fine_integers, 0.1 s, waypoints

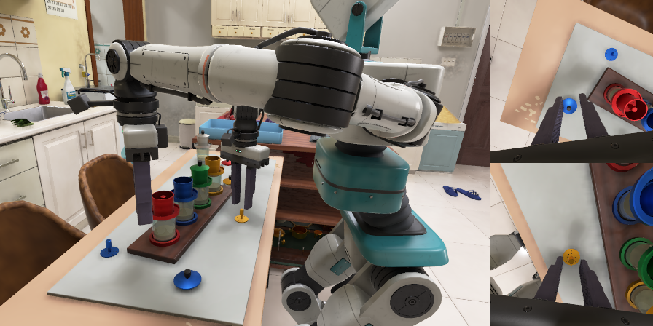R 337 22 64, 0 0 -100, 82 -57 0, 32. L 500 304 169, 0 0 -100, 42 -91 0, 31. Base. Camera 300 789 439, 4 -95 -32, -100 -6 4
33735,2247,6412,-27841,-14533,-15,3181,50036,30382,16887,-30649,-6828,-21,3145,0,0,0

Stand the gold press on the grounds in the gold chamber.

33747,2250,5014,-27903,-14418,-38,3181,50007,30279,16939,-30650,-6839,-86,3145,-12,8,6
